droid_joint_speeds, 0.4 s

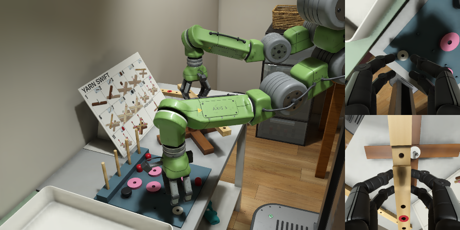R joints -23 -5 63 50 52 -137 33, 495 -20 132, 0 0 -100, 75 67 0, 25, tips 19 -21 146, 18 20 146, -18 20 146, -18 -21 146. L joints 39 -21 76 41 40 -118 131, 399 453 77, 0 0 -100, 63 -77 0, 27, tips 19 22 147, 18 -22 147, -18 -21 147, -18 21 147. Torso joints 748. Base. Camera 143 1050 703, 34 -80 -49, -93 -36 -5

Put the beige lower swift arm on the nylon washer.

[0.00, 0.22, -0.16, -0.13, -0.05, 0.12, -0.05, 0.92, 0.000, 0.000, 0.000, 0.000, 0.000, 0.000, 0.000, 0.000, 0.000, 0.000, 0.000, 0.000, 0.00, 0.00, 0.00, 0.00, 0.00, 0.00, 0.00, 0.78, 0.000, 0.000, 0.000, 0.000, 0.000, 0.000, 0.000, 0.000, 0.000, 0.000, 0.000, 0.000, 0.000, 0.000, 0.000, 0.000]
